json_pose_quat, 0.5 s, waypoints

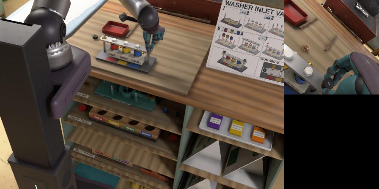R 486 -203 1000, -1 0 -100, 100 1 -1, 14, tips 16 31 124, 25 62 126, 5 58 124, -10 43 56, -22 42 51. Base. Camera -692 -507 1856, 70 20 -68, 29 -96 3
{"arm": {"position": [0.486, -0.203, 1.000], "rotation": [0.002, -0.704, -0.711, 0.003], "gripper": 0.014, "thumb": [0.016, 0.031, 0.124], "index": [0.025, 0.062, 0.126], "middle": [0.005, 0.058, 0.124], "ring": [-0.010, 0.043, 0.056], "little": [-0.022, 0.042, 0.051]}, "base": [0.000, 0.000, 0.000]}

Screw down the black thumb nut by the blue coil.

{"arm": {"position": [0.485, -0.201, 1.001], "rotation": [-0.001, -0.990, -0.139, 0.001], "gripper": 0.000, "thumb": [0.021, 0.062, 0.111], "index": [0.021, 0.043, 0.119], "middle": [0.006, 0.049, 0.120], "ring": [-0.010, 0.043, 0.055], "little": [-0.021, 0.042, 0.051]}}
